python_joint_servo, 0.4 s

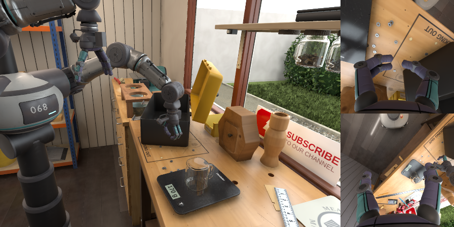R joints 143 -11 56 41 155 106 135, 325 22 357, 0 0 -100, 0 100 0, 83, tips 0 -50 96, 8 49 97, -8 49 97. L joints 123 15 5 67 -15 -57 -23, 426 255 103, -1 0 -100, -93 37 1, 13, tips 0 12 84, 8 -12 85, -8 -12 85. Torso joints 390. Camera 722 -346 462, -42 83 -37, 89 46 3
right.servo_j([2.490, -0.201, 0.970, 0.718, 2.701, 1.850, 2.358])
right.gripper.move(0.083)
right.move_thumb(0.000, -0.050, 0.096)
right.move_index(0.008, 0.049, 0.097)
right.move_middle(-0.008, 0.049, 0.097)
left.servo_j([2.147, 0.254, 0.083, 1.170, -0.255, -0.990, -0.409])
left.gripper.move(0.013)
left.move_thumb(0.000, 0.012, 0.084)
left.move_index(0.008, -0.012, 0.085)
left.move_middle(-0.008, -0.012, 0.085)
torso.move(0.390)

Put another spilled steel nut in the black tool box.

right.servo_j([2.491, -0.200, 0.970, 0.719, 2.701, 1.850, 2.358])
left.servo_j([1.914, 0.247, 0.102, 1.092, -0.243, -0.830, -0.402])
left.move_middle(-0.008, -0.012, 0.084)
